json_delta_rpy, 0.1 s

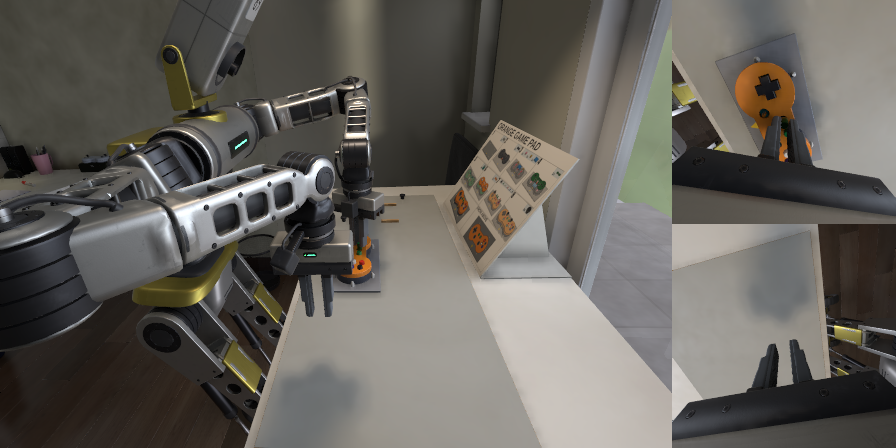R 292 -277 122, 0 0 -100, -100 1 0, 17. L 346 34 69, 0 0 -100, 86 -51 0, 11. Base. Camera 375 -712 470, -10 90 -43, 99 8 -7

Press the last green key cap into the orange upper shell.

{"left": {"position": {"x": 0.1, "y": 0.1, "z": -3.6}, "grip": 0.00}}
